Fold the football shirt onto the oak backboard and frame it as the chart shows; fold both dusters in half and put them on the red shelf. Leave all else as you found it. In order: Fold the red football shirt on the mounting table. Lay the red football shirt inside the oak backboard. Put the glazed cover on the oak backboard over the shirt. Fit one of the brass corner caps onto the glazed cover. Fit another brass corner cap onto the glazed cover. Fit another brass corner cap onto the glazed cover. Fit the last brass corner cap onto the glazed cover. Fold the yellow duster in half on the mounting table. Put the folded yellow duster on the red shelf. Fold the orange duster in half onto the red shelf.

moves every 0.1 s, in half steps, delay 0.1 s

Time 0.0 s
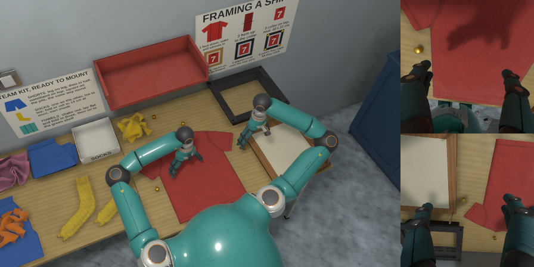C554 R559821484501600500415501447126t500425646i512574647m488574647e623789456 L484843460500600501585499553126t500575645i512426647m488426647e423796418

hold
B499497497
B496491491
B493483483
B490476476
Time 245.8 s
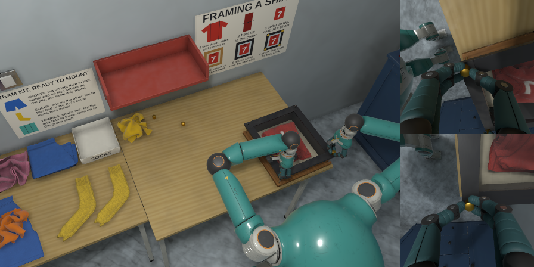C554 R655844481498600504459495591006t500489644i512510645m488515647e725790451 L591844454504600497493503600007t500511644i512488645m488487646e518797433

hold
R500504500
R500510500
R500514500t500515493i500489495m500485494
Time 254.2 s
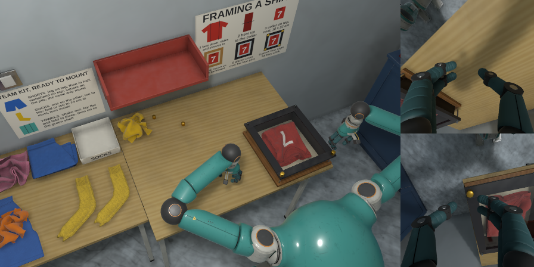C554 R657831483498600501404498471037t500472645i512526646m488527647e724789453 L527839445500599515403497523040t500529646i512472647m488472647e478793383

R502498503500468500500 L441520492503472500500
R501500502502470499500 L442520493503472500500
R501500502502470499500 L445520494502474499500
R501500502500472500500 L446520495502474499500
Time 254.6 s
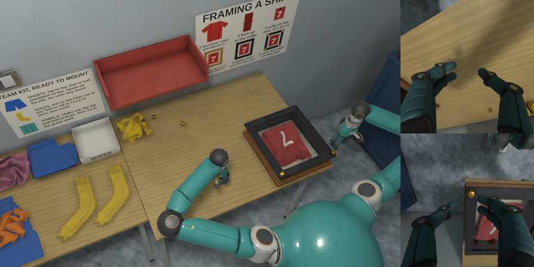C554 R658831484498600501414499449037t500472645i512526646m488527647e724789453 L514843443497599516400497501040t500529646i512472647m488472647e475794373

R502500503500474500500t500499500i500501500m500501500 L448520494503476500500i500499500
R501500502500474500500 L450520493503478500500
R501498502499474498500 L452520493503478500500
R501500502500476497500 L454520495503478500500
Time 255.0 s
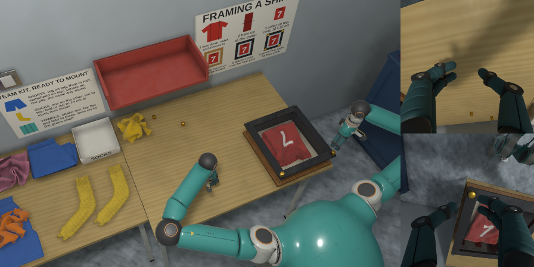C554 R658830484498600500426499433038t500472645i512527646m488527647e724789453 L502848442495598517402498483040t500529646i512472647m488472647e474795365

R501500502502478499500 L456520495503480500500
R501500502500480500500 L459518496502482499500
R501500502500482500500 L459516496502482499500t500501500m500499500
R501500502500482500500 L462516496503484500500
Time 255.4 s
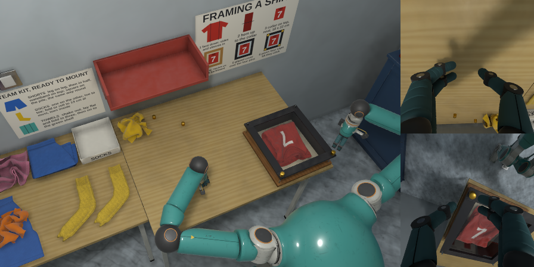C554 R658830485499600500438499421039t500471645i512527646m488527647e724789454 L493852441493598518405499468040t500529646i512472647m488472647e474795360

R501500502500482500500 L465516496503484500500
R501500502500484500500 L466516495500486500500
R500500503500484500500 L468516497500486500500
R500500503500484500500 L468514497503486500500
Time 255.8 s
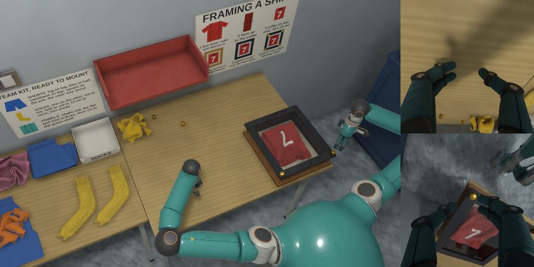C554 R658830485499600500448499415039t500471645i512527646m488527647e724789454 L486855440491598518409499459041t500530646i512472647m488471647e474796357

R501500502500486500500 L469514496503486500500
R500498500502486499500 L469514496500488500500
R500500500502488499500 L476512498500490500500
R500500500500494500500 L487506500
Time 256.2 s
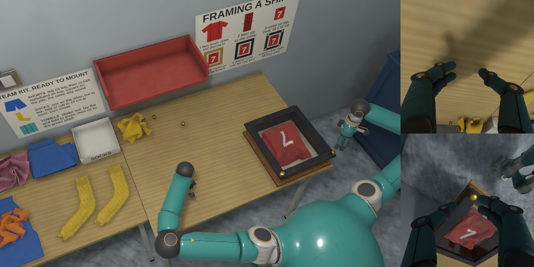C554 R658830485500600500459500409039t500471645i512527646m488527647e723790454 L478858439489598518414500449041t500530646i512472647m488471647e474796355

hold
hold
hold
B506502494
B518505482
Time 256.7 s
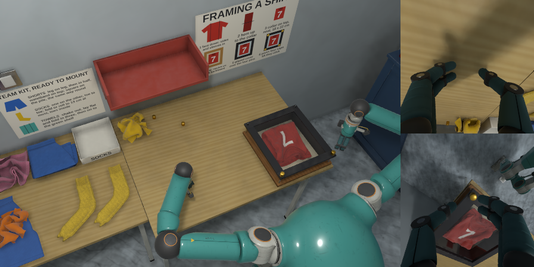C554 R659830485500600500460500408039t500471645i512527646m488527647e723789454 L477859439489598518415500448041t500530646i512472647m488471647e474796355

B533508468
B545510456
B553512448
B556513444
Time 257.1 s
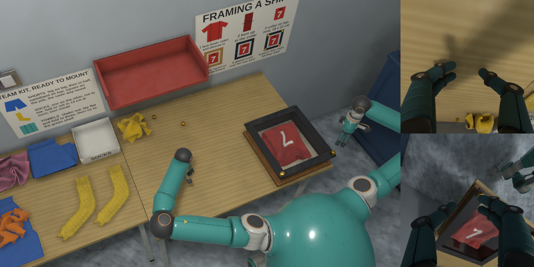C554 R662830491500600500452500412039t500471645i512527646m488527647e723789455 L477859461490598519411500455041t500530646i512472647m488471647e466796378

B555512445
B550511451
B540509461
B527507473
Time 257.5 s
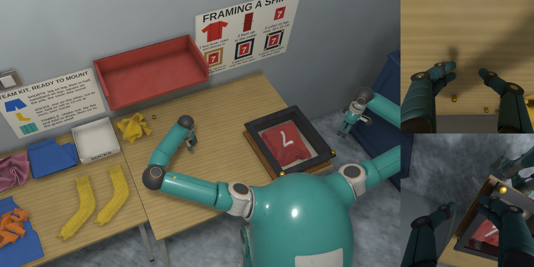C554 R668830503500600500438500421039t500471645i512527646m488527647e723789456 L481859503494598520404500470041t500530646i512472647m488471647e457796423

B512503487
hold
hold
hold
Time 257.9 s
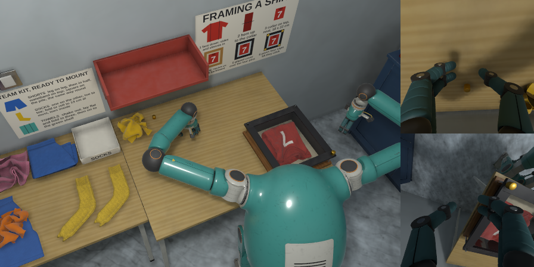C554 R671830507500600500434500425039t500471645i512527646m488527647e723789457 L483859517495598520403500476041t500530646i512472647m488471647e456796437

hold
hold
L500500500
hold
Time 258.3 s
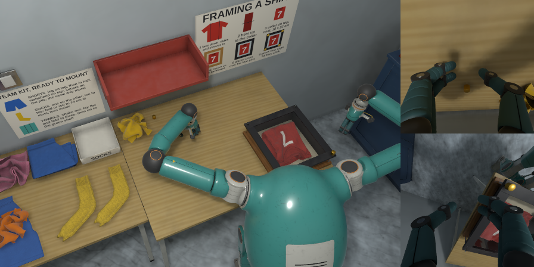C554 R671830506500600500435500424039t500471645i512527646m488527647e723789457 L484859516495598520403500475041t500530646i512472647m488471647e456796436

hold
L496504508
L493506518
L491508524
L490508530t500499500i500501500m500501500
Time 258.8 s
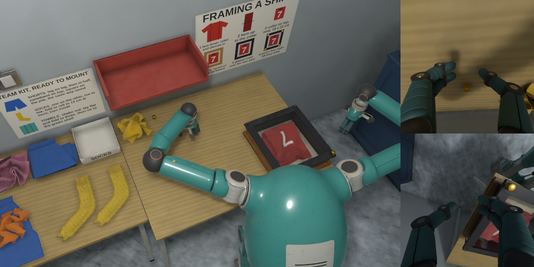C554 R671830506500600500435500424039t500471645i512527646m488527647e723789457 L483860518495598520403500475041t500530646i512472647m488471647e456797438

L488510537
L487512542
L488512544t500496499i500504499m500504499
L487512542500500500500t500499500i500501500m500501500
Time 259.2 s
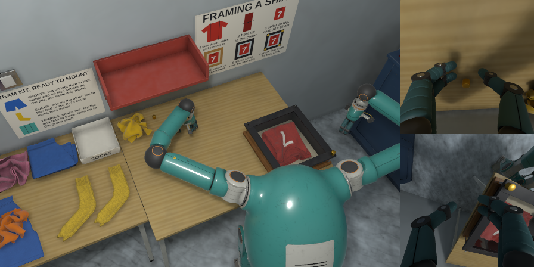C554 R671830506500600500435500424039t500471645i512527646m488527647e723789457 L480862525495598520403500475040t500529646i512472647m488472647e457800444

L489510538t500496499i500503499m500503499
L491508534t500501500i500499500m500499500
L493506528t500497500i500502500m500503500
L496504521t500494499i500505499m500505499
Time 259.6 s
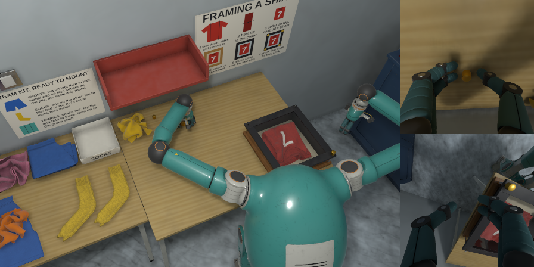C554 R671830506500600500435500424039t500471645i512527646m488527647e723789457 L478864534495598520403500475035t500526645i512475646m488474646e459803451

L497502512t500492498i500506499m500506499
Lt500502500i500499500m500499500
Lt500505501i500497501m500497501
hold
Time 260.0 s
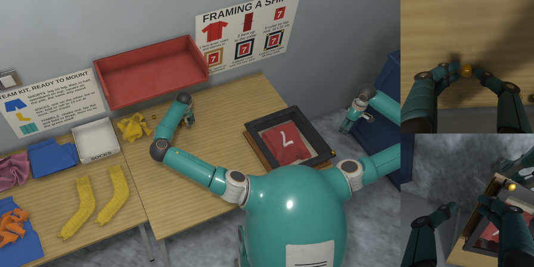C554 R671830506500600500435500424039t500471645i512527646m488527647e723789457 L477865537495598520403500475026t500521644i512479646m488478646e460804454

Lt500501501i500499501m500499501
Lt500496500i500502500m500503500
L497500500t500491498i500506499m500507499
L496500501t500483494i500513496m500513496
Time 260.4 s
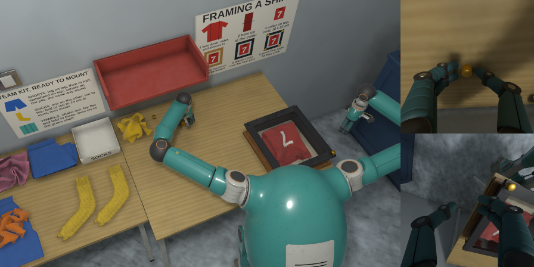C554 R671830506500600500435500424039t500471645i512527646m488527647e723789457 L477865537495598520403500475030t500524645i512477646m488477647e460804454

Lt500477490i500519493m500519493
Lt500483493i500514495m500514495
Lt500505503i500496502m500498501
Lt500497500i500503500m500505499
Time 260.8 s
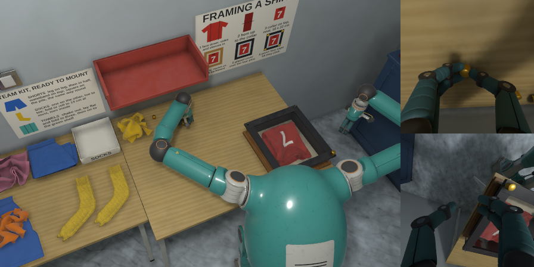C554 R671830506500600500435500424039t500471645i512527646m488527647e723789457 L476865537495598520403500475008t500511641i512487643m488486644e460804454

Lt500487495i500510497m500512496
Lt500483491i500513495m500514494
Lt500482491i500513495m500515494
Li500513495
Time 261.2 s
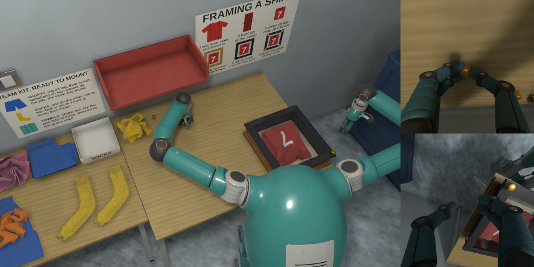C554 R671830506500600500435500424039t500471645i512527646m488527647e723789457 L476864537495598520403500475007t500511642i512487644m488487644e460804454

Lt500483492m500515494
Li500514495
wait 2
L508496487
L518490474
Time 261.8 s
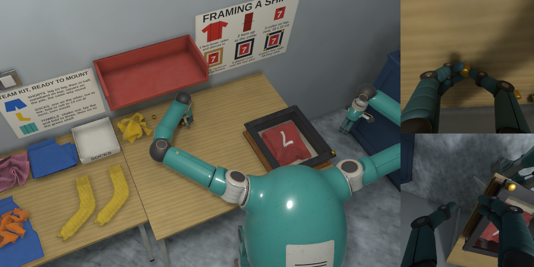C554 R671830506500600500435500424039t500471645i512527646m488527647e723789457 L477864537495598520403500475007t500511642i512488645m488487645e460804453

L523484470
L526482471499502498500
L530482473499506498500
L535480476500508500500
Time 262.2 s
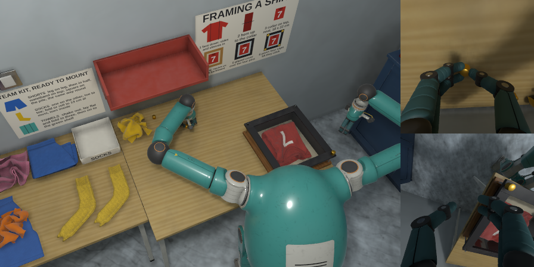C554 R671830506500600500435500424039t500471645i512527646m488527647e723789457 L482861530495598520403500477007t500510642i512487645m488487645e459802449

L542476479500510500500
L550476480500512500500
L557476482499512498500
L562472486499512498500e507488512
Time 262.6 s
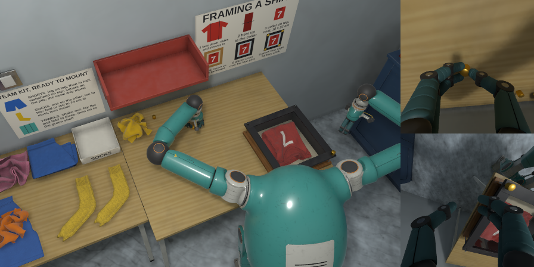C554 R671830506500600500435500424039t500471645i512527646m488527647e723789457 L492856525497598521401500484007t500510642i512487645m488487645e459800448

L566470491500514500500
L568468491500514500500
L571464494499516498500
L576460498500518500500
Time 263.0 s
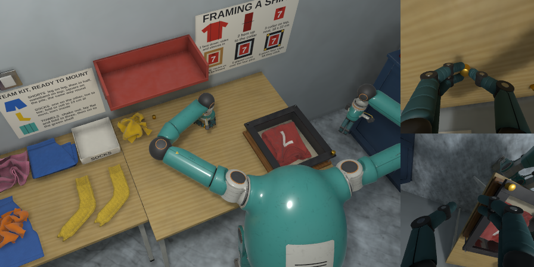C554 R671830506500600500435500424039t500471645i512527646m488527647e723790457 L505850523499598521400500493007t500510642i512487645m488487645e461798452

L582456503500520500500
L588454507500522500500
L591454511499522498500e543484560
L594460515499522498500
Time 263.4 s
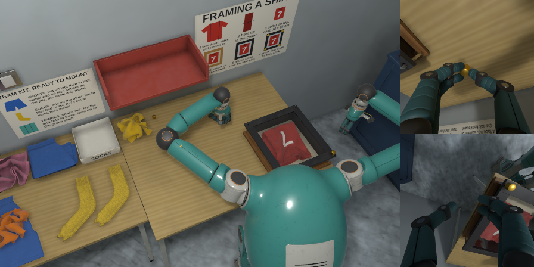C554 R671830506500600500435500424039t500471645i512527646m488527647e723790457 L525840524503598520401500510007t500510642i512487645m488487645e467797463

L595470516500522500500
L596480521502522499500
L595490523502520499500
L595496523500516500500
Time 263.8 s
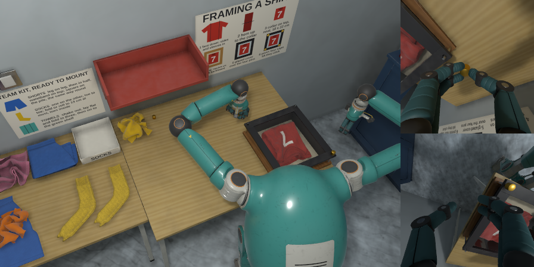C554 R671830506500600500435500424039t500471645i512527646m488527647e723790457 L546834528506598520404501527007t500510642i512487645m488487645e479795477

L595500523500514500500
L594502525502514499500
L592502526502514499500
L590500527500514500500
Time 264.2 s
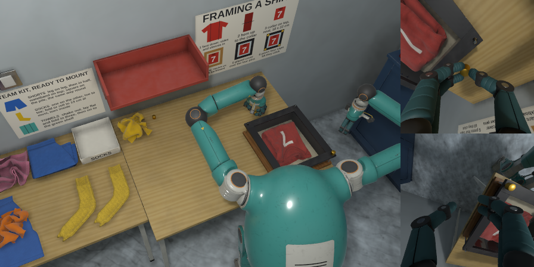C554 R671830506500600500435500424039t500471645i512527646m488527647e723790457 L567834533508598519407500537007t500510642i512487645m488487645e496795489

L588500527500512500500
L585500526502512499500
L579502525500512497500
L574502525500510497500
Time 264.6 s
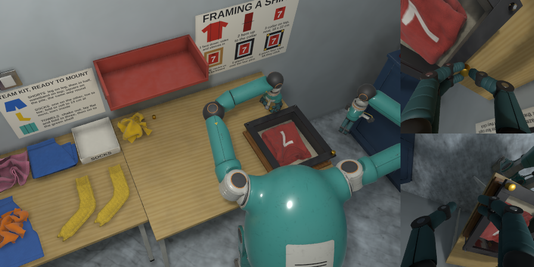C554 R671830506500600500435500424039t500471645i512527646m488527647e723790457 L587834539510598518411501546007t500510642i512487645m488487645e514795496

L569500525502510499500
L565500526500510500500
L561502524500508500500
L556502521502508499500
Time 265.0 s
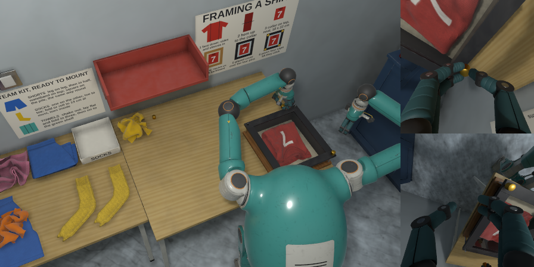C554 R671830506500600500435500424039t500471645i512527646m488527647e723790457 L601834545511598516415501552007t500510642i512487645m488487645e530795499

L553502520502508499500
L548502521500508500500
L546502521500506500500
L543502520502506499500
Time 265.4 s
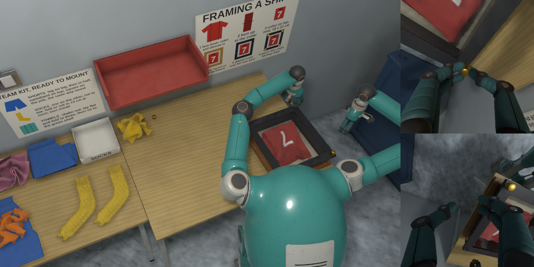C554 R671830506500600500435500424039t500471645i512527646m488527647e723790457 L613834549512598516418501557007t500510642i512487645m488487645e545794498

L542500519502506499500
L538502517500504500500
L523502510501502502500
hold
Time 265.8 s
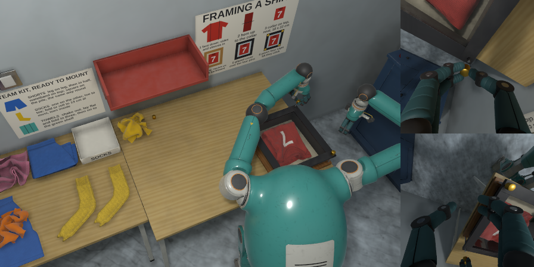C554 R671830506500600500435500424039t500471645i512527646m488527647e723790457 L621835553513598515420501560007t500510642i512487645m488487645e559794494

hold
hold
L496502501499500498500
L494506502498500497500
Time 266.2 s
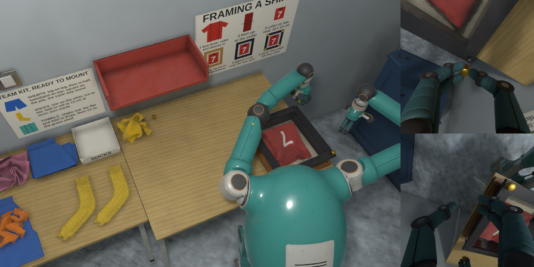C554 R671830506500600500435500424039t500471645i512527646m488527647e723790457 L621835553513598516420500561007t500510642i512487645m488487645e561794494

L492508503496500495500
L492510503496500495500
L492512503496500495500
L494514502495500494500
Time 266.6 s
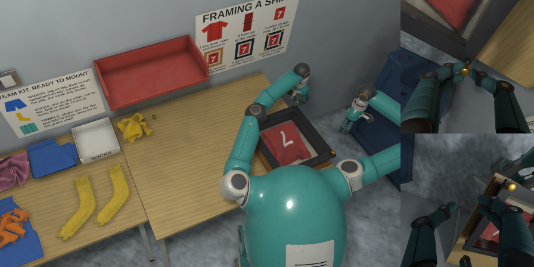C554 R671830506500600500435500424039t500471645i512527646m488527647e723790457 L620837554516598514420505560007t500510642i512487645m488487645e559796495

L496514501
L498514501498500497500
L498512501
L498508501
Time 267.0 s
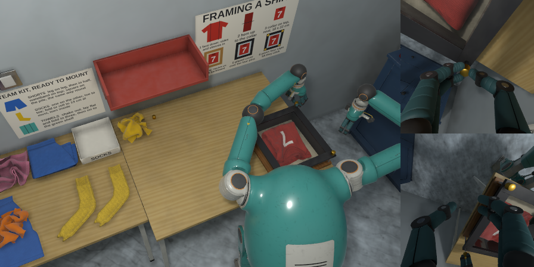C554 R671830506500600500435500424039t500471645i512527646m488527647e723790457 L619840554519598511421509560007t500510642i512487645m488487645e556798496

L500504500
hold
hold
Li500515493m500515495
L500500500
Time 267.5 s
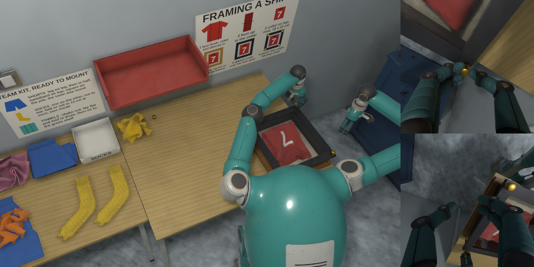C554 R671830506500600500435500424039t500471645i512527646m488527647e723790457 L619841554519598511421509560007t500510642i512487645m488487645e556799496

L498506501
L498512501
L498514501
L498512501
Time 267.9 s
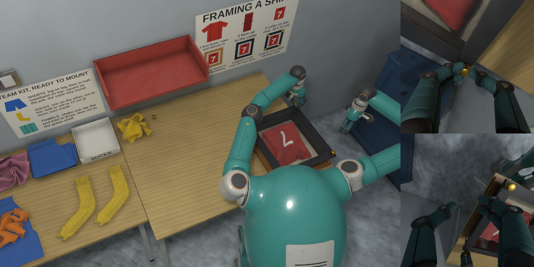C554 R671830506500600500435500424039t500471645i512527646m488527647e723790457 L619842554519598511421509560006t500510642i512488645m488487646e555799497

L499510498
L497508500
L498510501
L498512501
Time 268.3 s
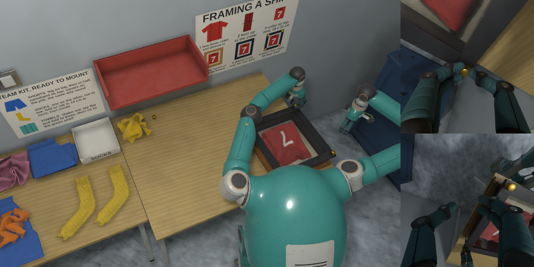C554 R671830506500600500435500424039t500471645i512527646m488527647e723790457 L619843554519597511421509560006t500510642i512488645m488487646e554800497

hold
L498512501
hold
L498514501
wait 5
L498516501
L498522501
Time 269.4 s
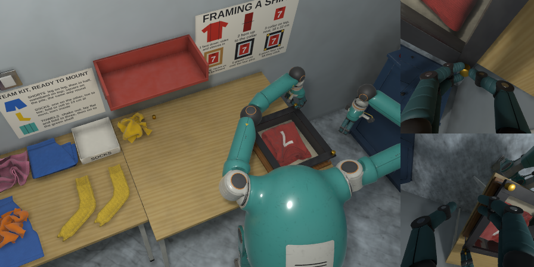C554 R671830506500600500435500424039t500471645i512527646m488527647e723790457 L619844554520597512421509560006t500510642i512487644m488487646e554800497

L498526501
L498530501i500514494m500516493
L498530501
L498532501
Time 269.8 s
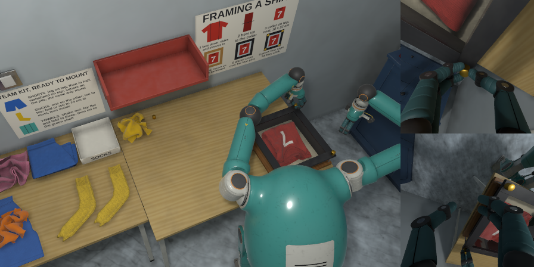C554 R671830506500600500435500424039t500471645i512527646m488527647e723790457 L619844554520597512421509560006t500510642i512487644m488486645e554801497

L498534501
L498536501
hold
L500536500
hold
hold
L500538500
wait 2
L500532500
L500528500
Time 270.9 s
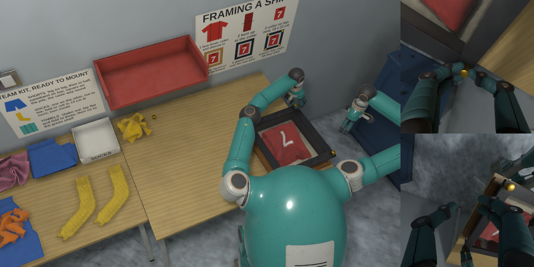C554 R671830505500600500435500424039t500471645i512527646m488527647e723790457 L619844554520597512421509560006t500509641i512486644m488486645e553801497

L500526500
L500522500
L500518500
L500514500
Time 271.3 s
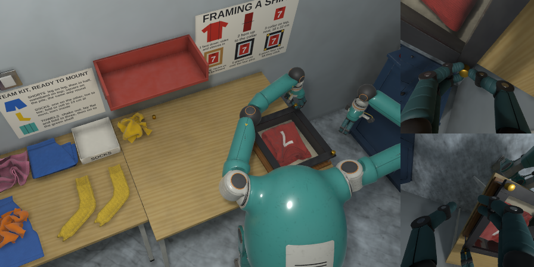C554 R671830506500600500435500424039t500471645i512527646m488527647e723790457 L619844554520597512421509560006t500509641i512486644m488486645e554801497

L500512500
L500508500
L500504500
L500502500
